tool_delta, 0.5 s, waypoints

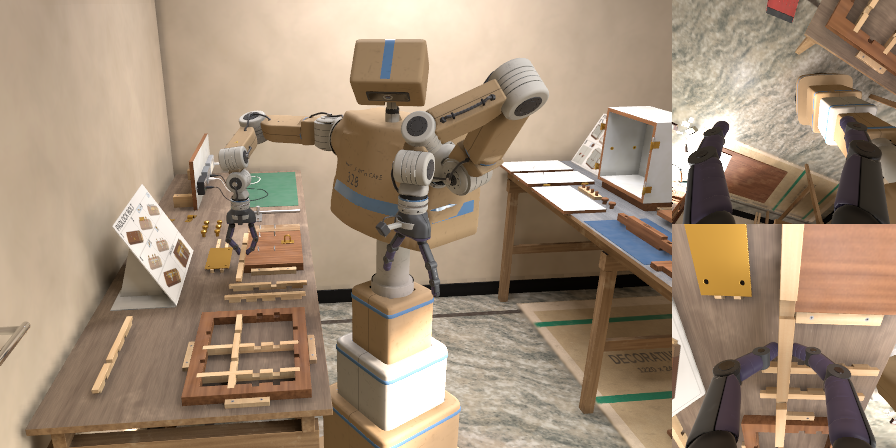R -309 752 1777, -1 100 0, 100 1 8, 9, tips 0 -12 145, 0 13 146. L 149 540 1128, 0 100 0, -58 0 81, 126, tips 0 75 146, 0 -74 147. Base. Camera 849, 0 35 94, 100 1 0

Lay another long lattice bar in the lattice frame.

R500501500500500500491t500530482i500456468 L499499500500500500500 B492579550
